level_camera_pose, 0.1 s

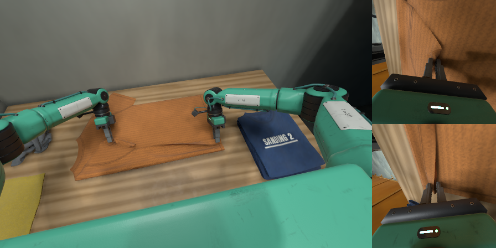R 148 684 395, 13 82 -56, -18 57 80, 14. L -366 687 396, 12 81 -57, -18 58 79, 8. Base. Head -12 54. Camera 1510, 0 82 58, 100 0 0
R537671349513582444482557580014 L408672349512581443482558579008 B500500500 E500500

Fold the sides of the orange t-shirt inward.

R537671349513582444482558580017 L408672349512581443482558579016
